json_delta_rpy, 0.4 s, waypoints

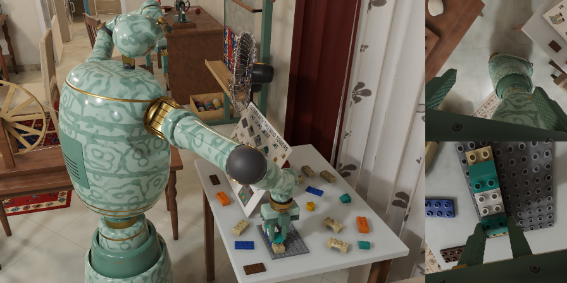R 308 -494 53, -1 -1 -100, 89 -46 -1, 30. L 351 220 429, 0 1 -100, 0 -100 -1, 110. Base. Camera -457 -1094 932, 56 67 -49, 76 -65 -1

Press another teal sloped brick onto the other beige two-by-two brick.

{"right": {"position": {"x": 0.4, "y": 1.9, "z": -7.0}, "rotation": {"roll": -0.1, "pitch": -0.1, "yaw": -0.2}, "grip": 0.00}, "left": {"position": {"x": -0.6, "y": 1.0, "z": -0.4}, "rotation": {"roll": -0.5, "pitch": 0.1, "yaw": -0.2}}, "base": {"forward": 0.0, "left": 0.4, "turn_left": 0.0}}
